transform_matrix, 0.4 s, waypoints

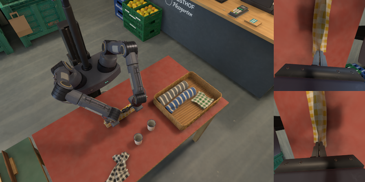R 492 -101 77, -39 0 -92, 92 -1 -39, 2. L 495 89 77, -38 0 -92, -92 0 38, 2. Base. Camera 1076 -299 1216, -48 35 -80, 61 80 -1
right matrix: 0.010 0.923 -0.385 0.492 1.000 -0.009 0.003 -0.101 0.000 -0.385 -0.923 0.077; gripper: 0.002
left matrix: 0.001 -0.924 -0.383 0.495 -1.000 0.000 -0.001 0.089 0.001 0.383 -0.924 0.077; gripper: 0.002
base: 0.000 0.000 0.000

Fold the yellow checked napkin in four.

right matrix: 0.010 0.910 -0.415 0.515 1.000 -0.009 0.004 -0.100 0.000 -0.415 -0.910 0.054; gripper: 0.003
left matrix: -0.007 -0.908 -0.419 0.518 -1.000 0.005 0.005 0.088 -0.002 0.419 -0.908 0.054; gripper: 0.003
